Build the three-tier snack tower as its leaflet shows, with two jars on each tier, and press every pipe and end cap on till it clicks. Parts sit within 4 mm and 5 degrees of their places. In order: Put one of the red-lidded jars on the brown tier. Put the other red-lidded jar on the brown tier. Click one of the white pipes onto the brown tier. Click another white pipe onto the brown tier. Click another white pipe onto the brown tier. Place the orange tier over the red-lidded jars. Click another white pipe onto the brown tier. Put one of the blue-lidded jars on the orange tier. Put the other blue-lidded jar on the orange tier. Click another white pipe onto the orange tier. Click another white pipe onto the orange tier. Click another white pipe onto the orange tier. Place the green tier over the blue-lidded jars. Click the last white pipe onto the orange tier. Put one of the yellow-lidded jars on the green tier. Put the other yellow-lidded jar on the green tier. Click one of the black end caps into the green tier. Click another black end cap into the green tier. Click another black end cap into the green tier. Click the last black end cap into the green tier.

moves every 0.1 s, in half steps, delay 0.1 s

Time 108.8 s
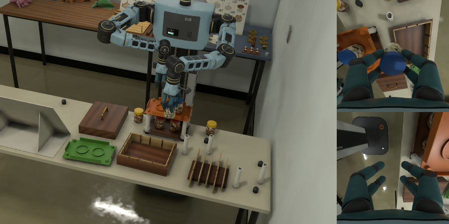C534 R517766703500600500481500402033t519475631i519525631m481524631r481475631e442697707 L526748625500600500454501411033t519524630i519475631m481476631r481524630e589699671

L455506620500518500500
L475514626502518501500
L490520630502518501500
L503528622502518501500
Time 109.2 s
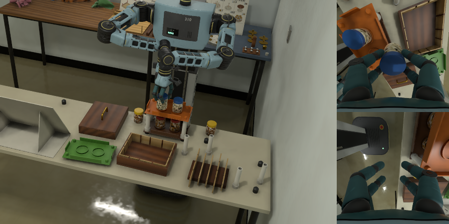C534 R517766703500600500481500402033t519475631i519525631m481524631r481475631e442697707 L518750647500600499444499417033t519524630i519475631m481476631r481524630e590704671

L509536609503518500500
L511538581503516500500
L510536556503512500500
L507526529i501535483m501534483r501467484
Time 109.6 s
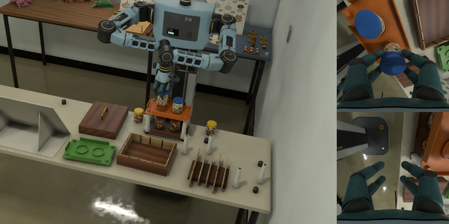C534 R517766703500600500481500402033t519475631i519525631m481524631r481475631e442697707 L519755660500600499437499422033t519524630i519475631m481476631r481524630e594708672

hold
hold
L502500504
hold
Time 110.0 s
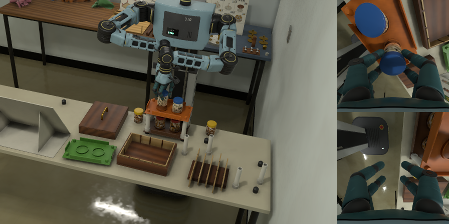C534 R517766703500600500481500402033t519475631i519525631m481524631r481475631e442697707 L519758663500600500435500424033t519524630i519475631m481476631r481524630e595710673

Li501535483m501534483r501466484
L503502502i501535483m501534483r501466484
L503512502i501535483m501534483r501466484
L502520504i501535483m501534483r501467484
L502528504i501535483m501534483r501467484
L502528504i501535483m501534483r501466484
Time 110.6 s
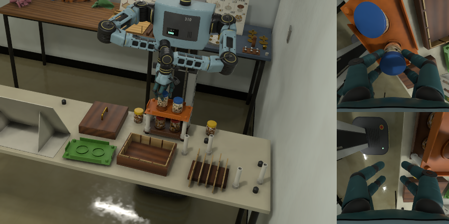C534 R517766703500600500481500402033t519475631i519525631m481524631r481475631e442697707 L520759663500600500435500424033t519524630i519475631m481476631r481524630e595711673

L502526504i501535483m501534483r501466484
L502518501t499489497i501519494m501519494r501482494
L502510501t500501500i500501500m500501500r500501500
Lt500502500i500498500m500498500r500502500
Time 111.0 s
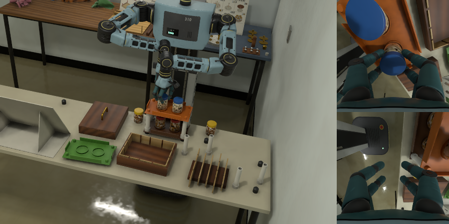C534 R517766703500600500481500402033t519475631i519525631m481524631r481475631e442697707 L520764663500600500435500424034t519525630i519475631m481476631r481525630e595712674

Lt500503500i500496500m500496500r500503500
Lt500506500i500492500m500492500r500507500
Lt500508501i500492500m500491500r500508500
Lt500505501i500495500m500494500r500506500
